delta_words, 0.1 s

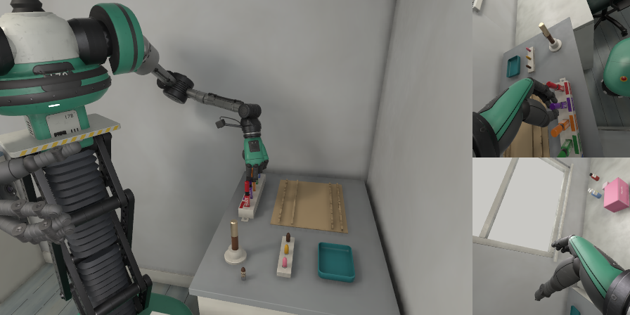R -225 175 336, 97 -17 15, 20 31 -93, 96, tips 15 -12 123, 21 106 124, 4 106 125, -13 107 122, -28 104 102. L 28 495 921, -4 96 28, -16 -28 95, 9, tips 15 -35 124, 24 -61 125, 6 -57 125, -10 -42 56, -22 -42 51. Base. Camera 610, -2 42 91, 100 4 0

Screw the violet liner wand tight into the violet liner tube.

R left 1 L up 1 tipnear 1 ccw 11 open 2t500501500i500498500m500499500r500501501l500500500 B500500500
